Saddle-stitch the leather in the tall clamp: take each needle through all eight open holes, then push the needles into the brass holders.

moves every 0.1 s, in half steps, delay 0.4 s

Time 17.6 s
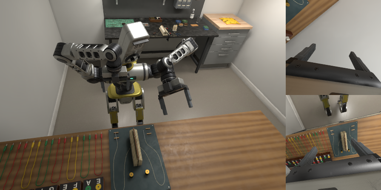C546 R478644395500600500598500520110e414610421 L549631352525542413567428484110e578612459

L422522491486554444500e502504493
L402522498488560464500e506508489
L389518505495564491500e510514482
L386510513504564516500e513518476
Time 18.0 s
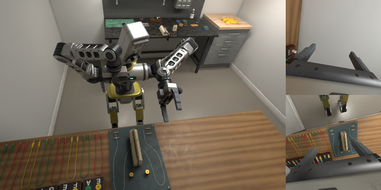C546 R478644395500600500598500520110e414610421 L541631346510519402515403482110e577612459

L396508524518560527500e515520475
L413512533530554529500e518522475
L431520540537548525500e518524475
L449530542543542517500e516524476
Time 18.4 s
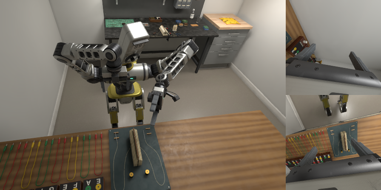C546 R478644395500600500598500520110e414610421 L519636346468514406489401489110e578613456

L472546543551534507500e515524478
L489552541552526500500e513524479
L506556538553518495500e513524479
L520558533551508487500e512522481
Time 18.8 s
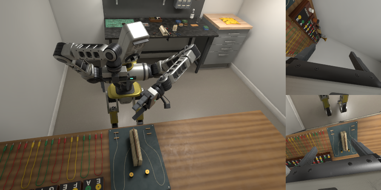C546 R478644395500600500598500520110e414610421 L501640354432523430500405468110e581618450

L533560529552502482500e510522482
L545560524550496480500e509522483
L555558520547488477500e509520486
L560554517542484474500e507518487
